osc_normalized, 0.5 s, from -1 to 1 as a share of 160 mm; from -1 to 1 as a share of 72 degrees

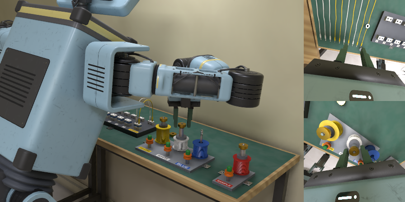R 389 -218 110, 0 1 -100, 73 -68 0, 37. L 360 365 161, -1 0 -100, 0 -100 0, 39. Base. Camera -641 -1011 605, 70 64 -30, 68 -73 3

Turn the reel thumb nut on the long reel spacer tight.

[-0.002, 0.000, -0.001, 0.001, 0.001, -0.086, 1.00, 0.000, 0.000, 0.000, 0.000, 0.000, 0.000, 0.28, 0.000, 0.000, 0.000]
